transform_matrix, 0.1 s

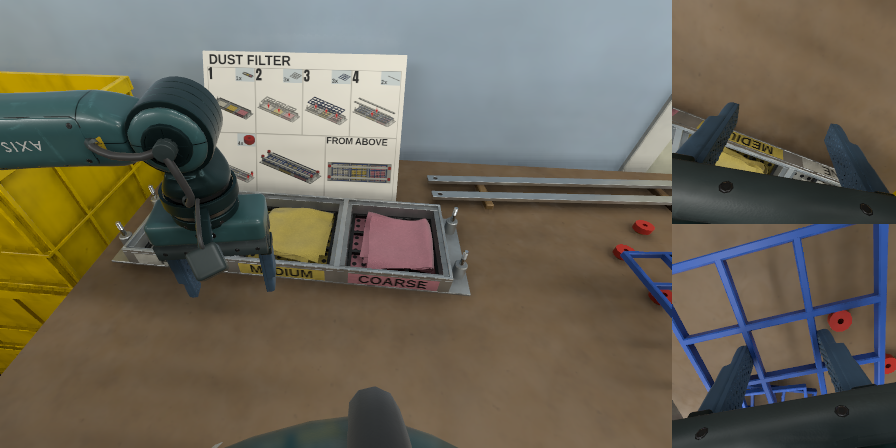R 398 -475 112, -1 0 -100, 100 7 -1, 62. L 346 161 134, 0 1 -100, -20 98 1, 83. Base. Head 6 43. Camera 112 8 465, 73 7 -68, 10 -100 0
right matrix: -0.072 0.997 -0.008 0.398 0.997 0.072 -0.002 -0.475 -0.002 -0.009 -1.000 0.112; gripper: 0.062
left matrix: -0.980 -0.197 0.000 0.346 -0.197 0.980 0.009 0.161 -0.002 0.009 -1.000 0.134; gripper: 0.083
base: 0.000 0.000 0.000
head: 0.099 0.751

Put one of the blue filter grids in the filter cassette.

right matrix: -0.063 0.998 -0.009 0.409 0.998 0.063 -0.002 -0.441 -0.002 -0.009 -1.000 0.112; gripper: 0.050
